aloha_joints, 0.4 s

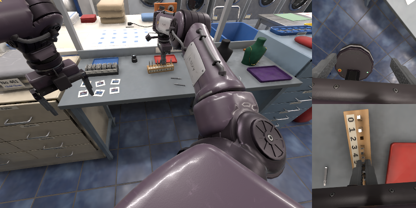R joints -66 144 -5 34 -32 73 58, 570 -621 906, 0 0 -100, 83 -56 0, 5. L joints 131 -14 -118 61 -78 53 160, 505 -90 1012, 0 0 -100, 0 -100 0, 110. Torso joints 609. Camera 109 -61 1318, 46 -49 -74, -73 -68 0
[2.281, -0.247, -2.065, 1.060, -1.356, 0.917, 2.800, 1.00, -1.145, 2.519, -0.081, 0.600, -0.566, 1.268, 1.008, 0.04, 0.609]

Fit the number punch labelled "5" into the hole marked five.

[2.281, -0.246, -2.064, 1.061, -1.356, 0.917, 2.800, 1.00, -1.144, 2.522, -0.083, 0.602, -0.567, 1.270, 1.008, 0.24, 0.609]
